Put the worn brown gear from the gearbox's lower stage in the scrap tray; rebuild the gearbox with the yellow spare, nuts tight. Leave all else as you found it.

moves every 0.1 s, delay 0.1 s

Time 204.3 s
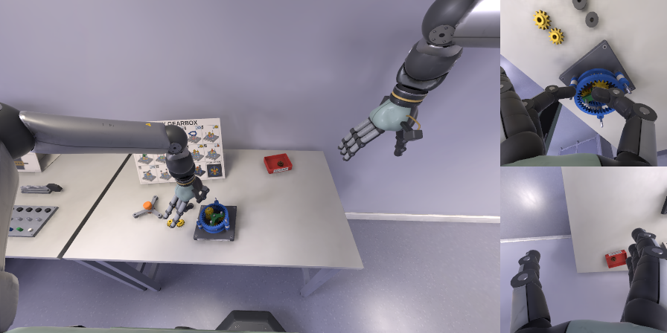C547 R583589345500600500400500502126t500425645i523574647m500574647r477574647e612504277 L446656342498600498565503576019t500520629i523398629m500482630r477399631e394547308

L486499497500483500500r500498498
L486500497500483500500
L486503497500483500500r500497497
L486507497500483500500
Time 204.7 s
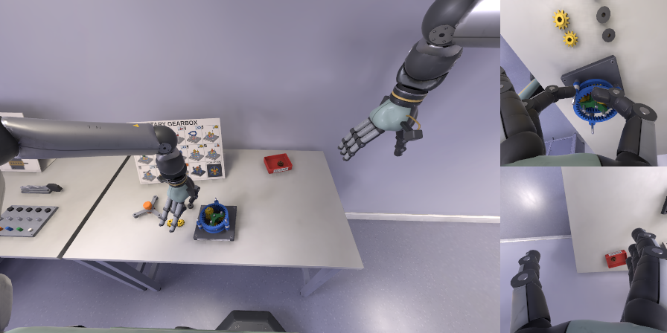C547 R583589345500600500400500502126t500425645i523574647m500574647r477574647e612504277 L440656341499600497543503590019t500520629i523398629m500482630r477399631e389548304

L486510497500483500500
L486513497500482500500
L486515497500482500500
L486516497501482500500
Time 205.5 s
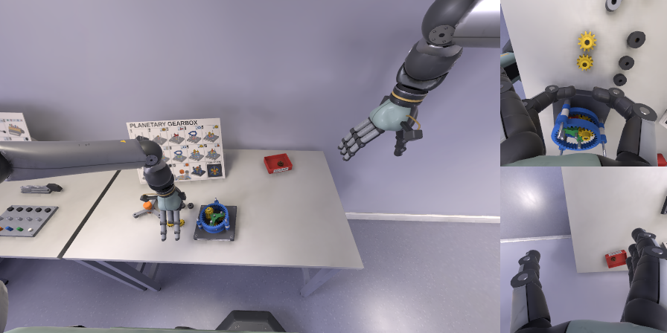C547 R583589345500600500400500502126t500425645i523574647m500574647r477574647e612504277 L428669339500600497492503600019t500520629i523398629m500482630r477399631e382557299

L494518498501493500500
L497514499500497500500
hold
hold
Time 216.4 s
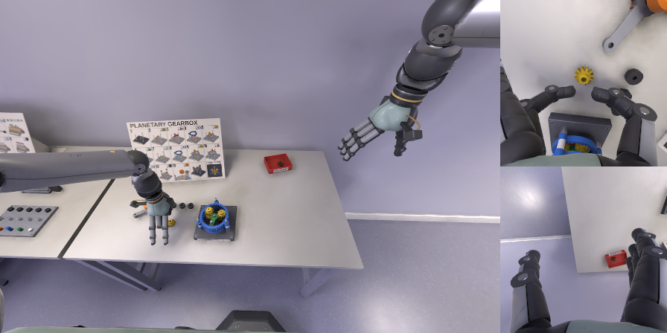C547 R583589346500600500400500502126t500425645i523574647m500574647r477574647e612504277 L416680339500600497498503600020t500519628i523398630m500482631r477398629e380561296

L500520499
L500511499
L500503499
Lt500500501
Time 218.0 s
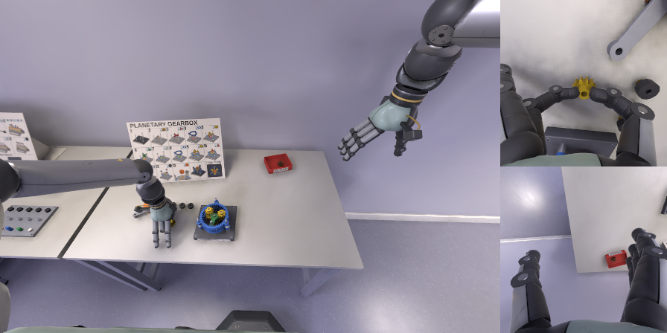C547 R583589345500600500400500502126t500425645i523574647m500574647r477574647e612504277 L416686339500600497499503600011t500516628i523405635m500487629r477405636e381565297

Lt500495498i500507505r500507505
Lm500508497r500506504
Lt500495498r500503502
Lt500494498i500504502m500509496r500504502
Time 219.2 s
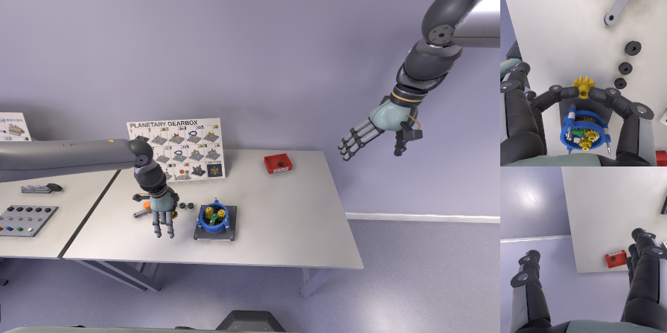C547 R583589346500600500400500502126t500425645i523574647m500574647r477574647e612504277 L429662337500600498505502600011t500515628i523421645m500487630r477421644e381552297

L544479492499506500500
L546484491500506500500
L545491491500506500500
L546496491500506500500
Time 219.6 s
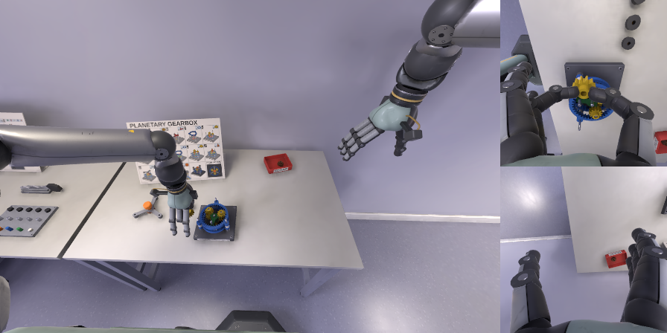C547 R583589345500600500400500502126t500425645i523574647m500574647r477574647e612504277 L448655334499600498514502599011t500515628i523422645m500487630r477422645e390550305

L539501492500505500500e530500519
L527504494499503500500
L517508496500502499500
L508513497500501499500
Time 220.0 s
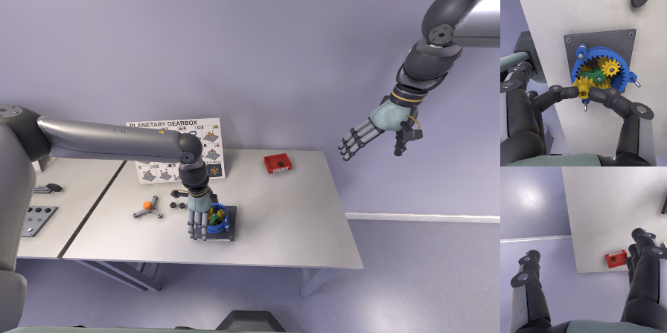C547 R583589345500600500400500502126t500425645i523574647m500574647r477574647e612504277 L461657331499600497519503598011t500515628i523422645m500487630r477422645e400551311

L502511498
hold
hold
hold
L499500499501502500500
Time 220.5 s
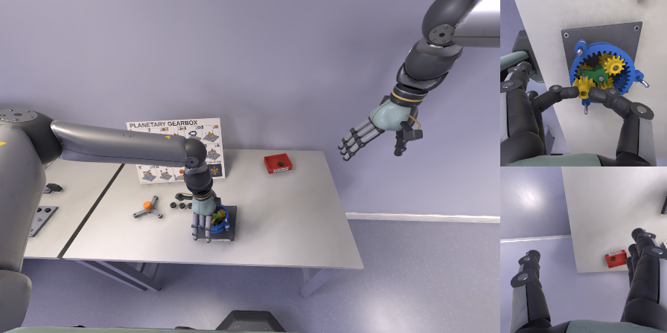C547 R583589345500600500400500502126t500425645i523574647m500574647r477574647e612504277 L462660331500600497519503598011t500515628i523422645m500487630r477422645e401553312

L498501499500505500500
L497503499500506500500
L498504499
L499505498
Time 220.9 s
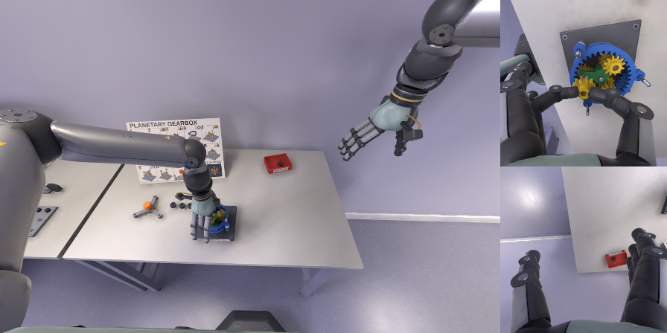C547 R583589345500600500400500502126t500425645i523574647m500574647r477574647e612504277 L462661331499600497526503597011t500515628i523422645m500487630r477422645e401553312

L500505499
L500505499
L499505499
L499505499
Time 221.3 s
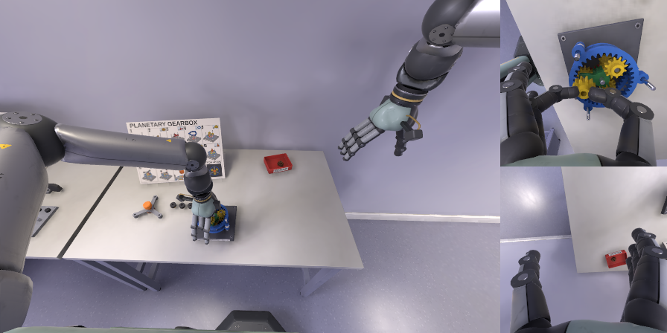C547 R583589345500600500400500502126t500425645i523574647m500574647r477574647e612504277 L462663331499600497526503597011t500515628i523422645m500487630r477422645e402555312

L499505499
L499505498
L500505498
L500505499
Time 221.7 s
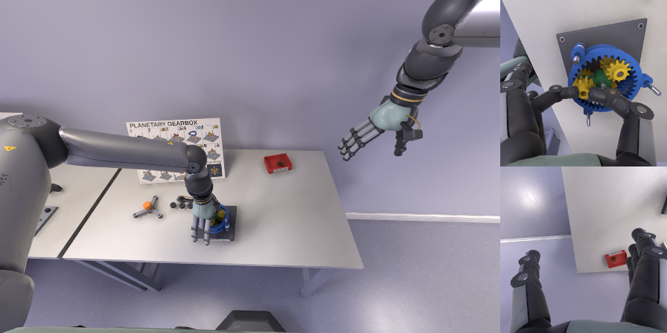C547 R583589345500600500400500502126t500425645i523574647m500574647r477574647e612504277 L462666331499600497526503597010t500515628i523422645m500487630r477422645e402556312

L499505499
L499504499500500500500
L499503499
hold
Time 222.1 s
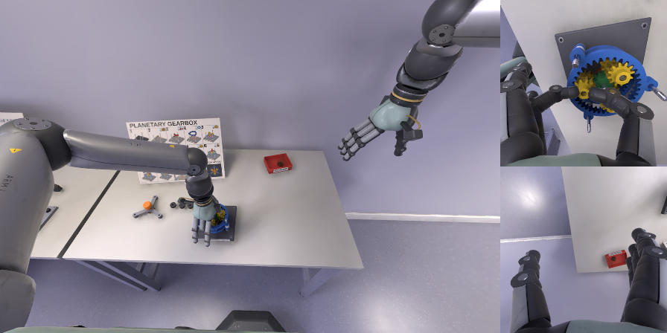C547 R583589345500600500400500502126t500425645i523574647m500574647r477574647e612504277 L462668331499600497526503597010t500515628i523422645m500487630r477422645e403558313

hold
L500499499
hold
Lt500497499m500506497
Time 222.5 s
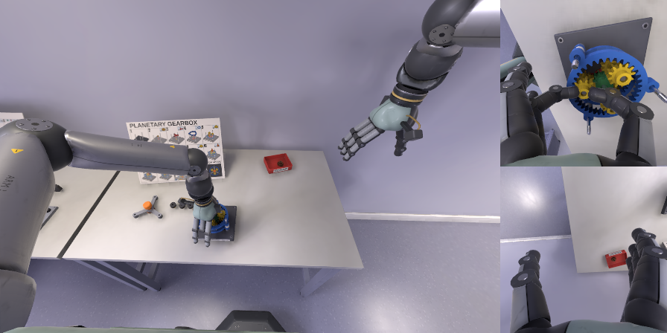C547 R583589345500600500400500502126t500425645i523574647m500574647r477574647e612504277 L462668331499600497526503597010t500515628i523422645m500487630r477422645e403558313

Lt500499500m500501500
Lt500501500m500499500
hold
Lt500501500
Lt500502500m500499500
Lt500503500i500498499m500497500r500498499
Lt500504500
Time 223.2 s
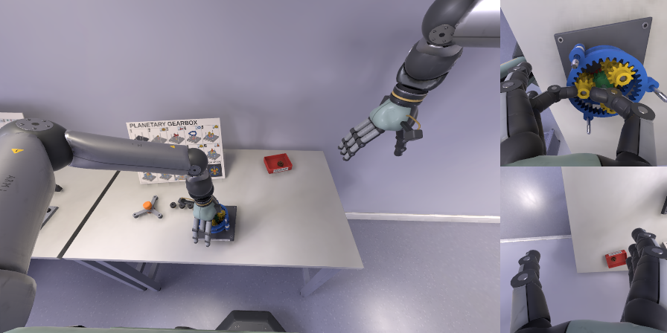C547 R583589345500600500400500502126t500425645i523574647m500574647r477574647e612504277 L462668331499600497526503597015t500518628i523422645m500484630r477422645e403558313

hold
Lm500499500
L499497499t500501500
L499490499t500499500
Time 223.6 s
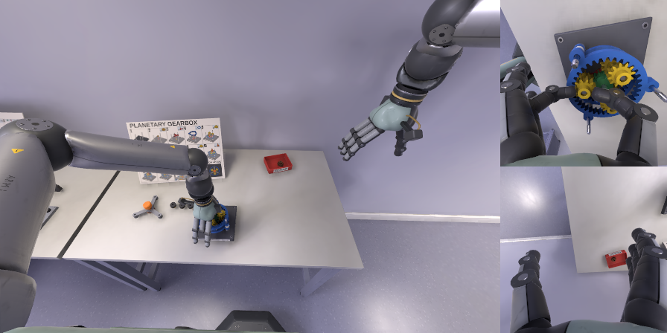C547 R583589345500600500400500502126t500425645i523574647m500574647r477574647e612504277 L462668331499600497526503597020t500520628i523421644m500483630r477421644e403558313

L500481499i500491496r500491496
L500473499i500484491r500485491
L499471498i500485491r500486492
L500477499i500487490r500487491e498483499
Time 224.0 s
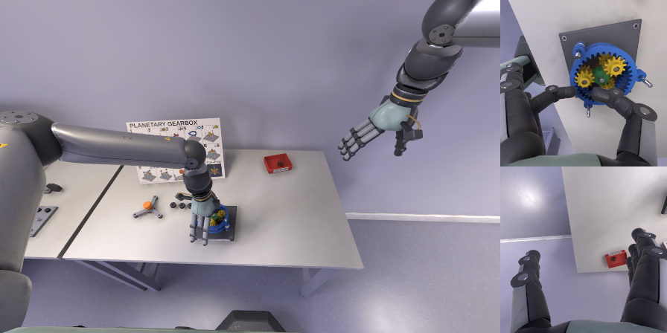C547 R583589345500600500400500502126t500425645i523574647m500574647r477574647e612504277 L462658331499600497526503597019t500519628i523408638m500483630r477409638e400552312

L500484499t500500501r500491494e501488500
Li500493494r500493494
Lr500496496
L499499499r500498498
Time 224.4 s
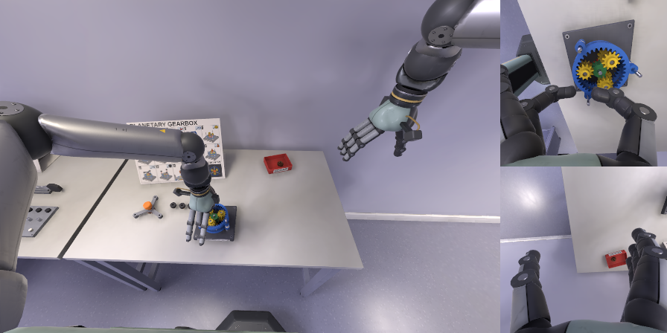C547 R583589345500600500400500502126t500425645i523574647m500574647r477574647e612504277 L462654331499600497526503597019t500519629i523399630m500483630r477400632e400549311

L499499499r500496496
Lr500496496
hold
L499500499r500496496
Lr500496496
Lr500496496
hold
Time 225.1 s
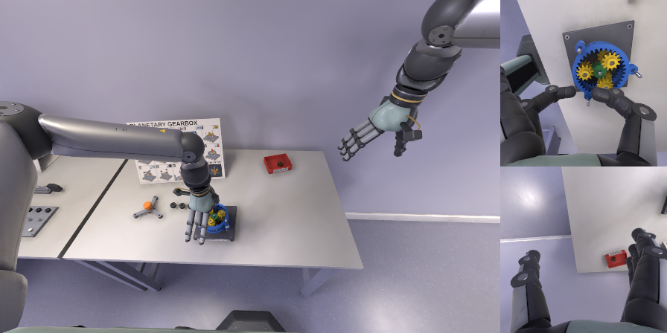C547 R583589345500600500400500502126t500425645i523574647m500574647r477574647e612504277 L462654331499600497526503597019t500519629i523398630m500483630r477402633e400549311

hold
Lt500501501m500498501
Lt500511510m500489510r500496496
Lt500529517m500470517
Lt500546516m500454516r500497498
Lt500544509m500459508r500498498
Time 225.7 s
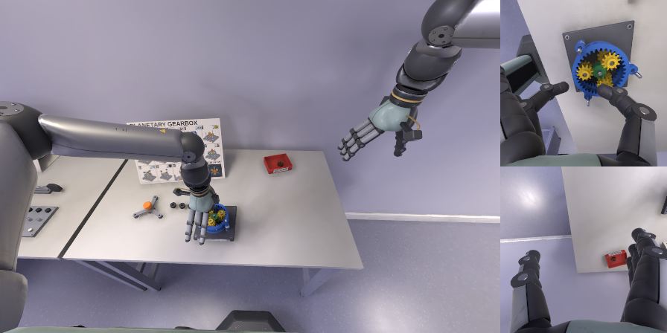C547 R583589345500600500400500502126t500425645i523574647m500574647r477574647e612504277 L462654331499600497526503597068t500542645i523398630m500456647r477402633e400549311

Lt500533500m500470499r500496496
Lt500518497
Lm500493498
hold
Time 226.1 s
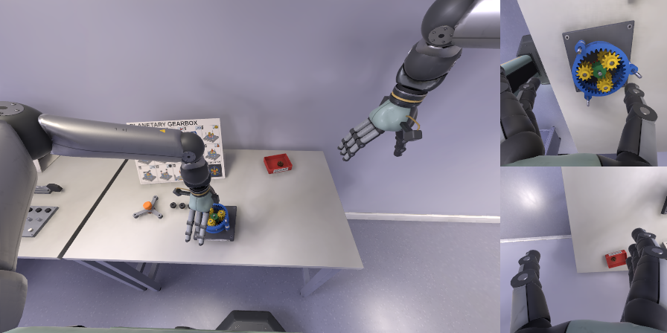C547 R583589345500600500400500502126t500425645i523574647m500574647r477574647e612504277 L462654331499600497526503597126t500574646i523398630m500427647r477398629e400549311

L498498499t500499499m500503500
L494497500t500494499m500508500
L488496502500499500500t500491499m500511500
L479497505500498500500t500490500m500511500
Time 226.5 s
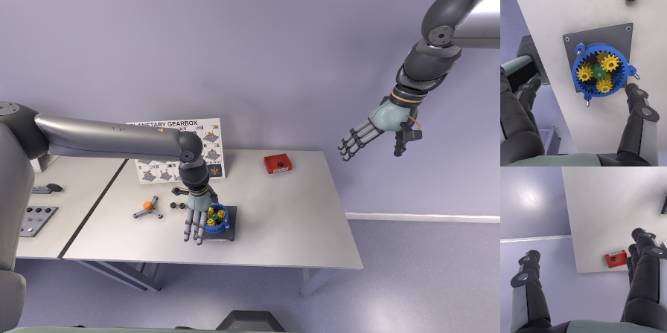C547 R583589345500600500400500502126t500425645i523574647m500574647r477574647e612504277 L459653332499600497525503597118t500569645i523398630m500434647r477398629e398549310

L472499508500497500500t500490500m500510500
L469500509500497500500t500491500m500511500
L468500509500497500500t500493500m500511500
L469500509500497500500t500494500m500512500
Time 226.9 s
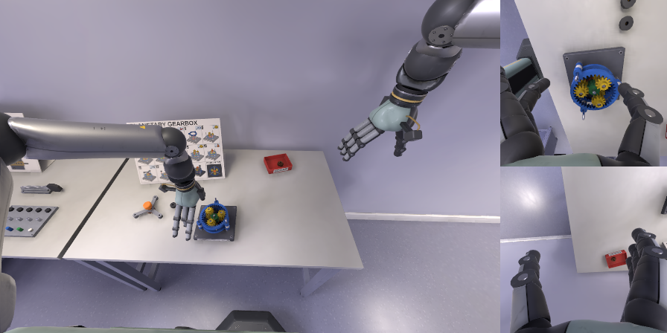C547 R583589345500600500400500502126t500425645i523574647m500574647r477574647e612504277 L447653336499600497521503598095t500559645i523398630m500447647r477398629e390549305

L469501509500497500500t500494500m500512500
L469503509500497500500t500493500m500512500
L469504509500497500500t500492500m500512500
L469506509500497500500t500491500m500512500e492500493
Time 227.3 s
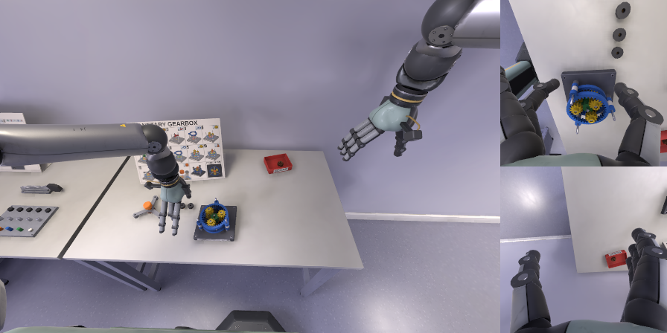C547 R583589345500600500400500502126t500425645i523574647m500574647r477574647e612504277 L433655341500600497517503599074t500553645i523398630m500460647r477398629e383549300

L470507509500497500500t500491500m500505500
L470507509500497501500t500490500m500505500
L470507508500497501500t500491500m500504500
L471507509501498500500t500491500
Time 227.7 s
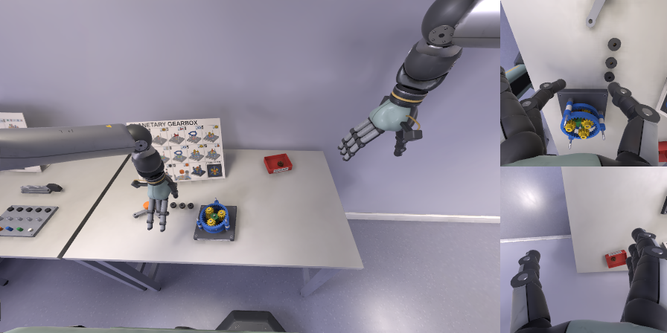C547 R583589345500600500400500502126t500425645i523574647m500574647r477574647e612504277 L419659345499600496512504599055t500542645i523398630m500468647r477398629e380550297

L470507509501498500500t500490500
L469507509500497500500t500499499m500503499
L470507509500497500500t500496499i500502502m500508498r500502502
L471507508500497500500i500499499m500499500r500499500
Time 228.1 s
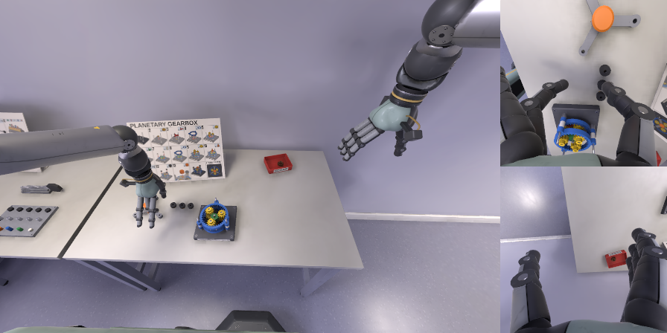C547 R583589345500600500400500502126t500425645i523574647m500574647r477574647e612504277 L407662349500600496509504600047t500537645i523398630m500472646r477398629e378552295

L471507508500497501500t500499500m500499501
L470506509500497501500t500495500i500501501m500504500r500501501
L472506509501497500500t500498500i500499499m500498500r500501500
L476505507t500497500r500501500
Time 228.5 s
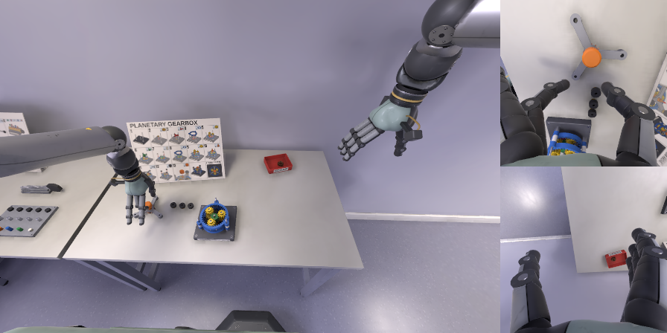C547 R583589345500600500400500502126t500425645i523574647m500574647r477574647e612504277 L394665354500600496504504600042t500533645i523398630m500474646r477398630e378554295

L481504505500498500500r500499499
hold
L499500499
hold
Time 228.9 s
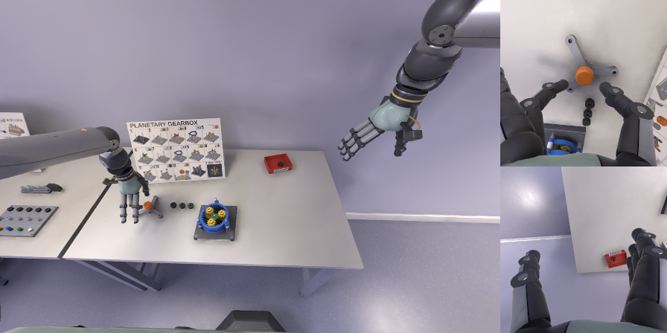C547 R583589345500600500400500502126t500425645i523574647m500574647r477574647e612504277 L389667355500600496502504600044t500532645i523397629m500470646r477397629e378556295

hold
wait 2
L501498499
hold
hold
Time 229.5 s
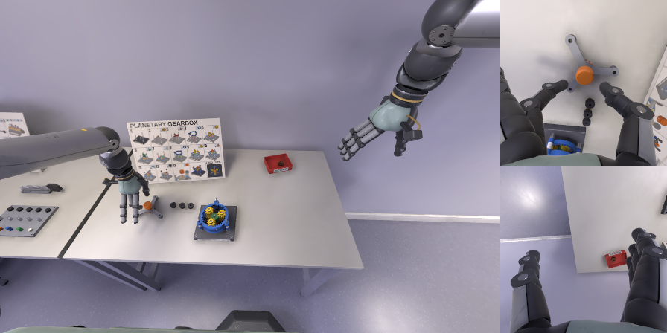C547 R583589345500600500400500502126t500425645i523574647m500574647r477574647e612504277 L389666355500600496502504600044t500532645i523397629m500470646r477397629e378555295

hold
L500509499
L500518499
L500520498
L501516499
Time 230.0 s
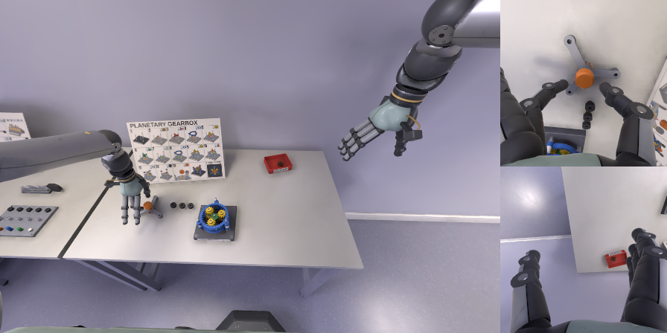C547 R583589345500600500400500502126t500425645i523574647m500574647r477574647e612504277 L389671355500600496502504600044t500532645i523397629m500470646r477397629e380559296

L500509499
hold
hold
L501499498
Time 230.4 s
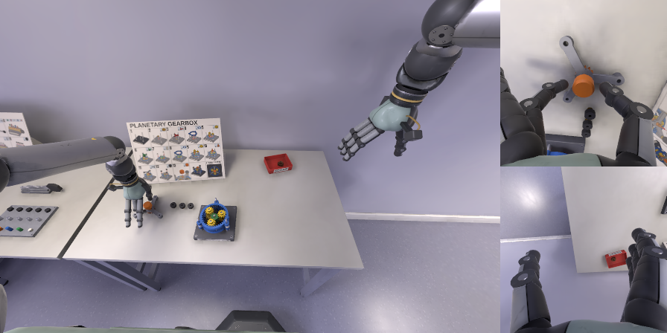C547 R583589345500600500400500502126t500425645i523574647m500574647r477574647e612504277 L389675355500600496502504600044t500532645i523397629m500470646r477397629e380560297

Lt500498500m500501500
Lt500495500m500504500
L500499499
Lt500495500m500504500
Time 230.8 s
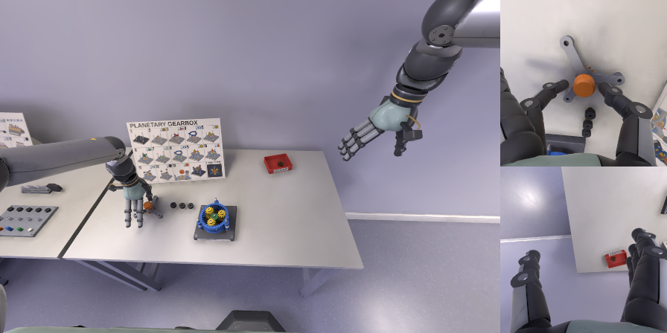C547 R583589345500600500400500502126t500425645i523574647m500574647r477574647e612504277 L389675355500600496502504600038t500529645i523397629m500473646r477397629e380560297

Lt500495500m500504500
Lt500495500m500504500
Lt500495500m500504500
Lt500495500m500504500
